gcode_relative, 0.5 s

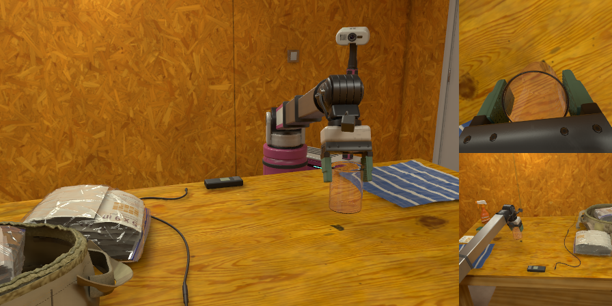R 759 874 112, 25 28 -93, 73 -68 0, 70. Camera 1494 1332 385, -64 -72 -25, -74 67 -2

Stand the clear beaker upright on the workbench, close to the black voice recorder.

G91 G1 X-7.7 Y-122.3 Z-3.7 A0.3 B0.0 C-18.3 S65.2
